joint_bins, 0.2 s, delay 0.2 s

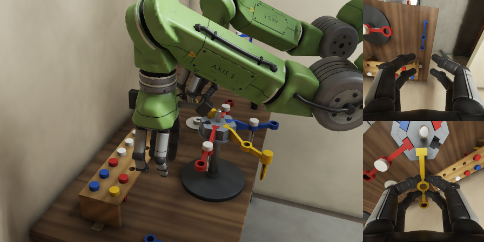R joints -30 -8 49 74 128 131 103, 479 15 202, 19 3 -98, 51 85 13, 2, tips 18 -10 146, 18 8 146, -18 9 146, -18 -9 146. L joints 17 -15 65 66 110 159 7, 461 316 234, 0 0 -100, -6 100 0, 31, tips 18 24 146, 18 -24 147, -18 -23 147, -18 23 147. Torso joints 817. Base. Camera 272 814 647, 24 -82 -52, -95 -30 3

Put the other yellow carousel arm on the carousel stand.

128 129 128 127 128 128 128 0 128 128 128 128 128 128 128 128 128 128 128 128 128 128 128 128 128 128 128 63 128 128 128 128 128 128 128 128 128 128 128 128 128 128 128 128
